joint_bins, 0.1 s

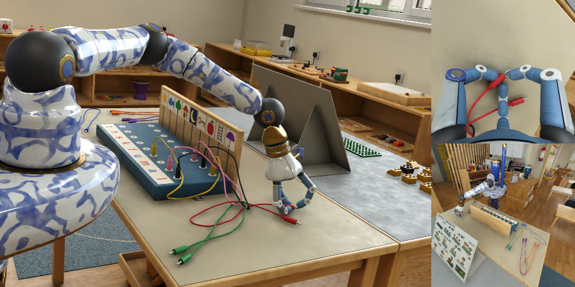R joints -24 85 -65 83 82 44 59, 632 -197 744, 22 -31 -93, -45 -87 19, 21, tips 0 -19 132, 17 9 132, -16 9 132. Torso joints 528. Base. Camera -364 -764 1244, 73 62 -30, 67 -73 12

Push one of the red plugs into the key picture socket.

128 128 128 128 128 128 128 50 128 128 128 128 128 128 127 129 128 128 128 128 128
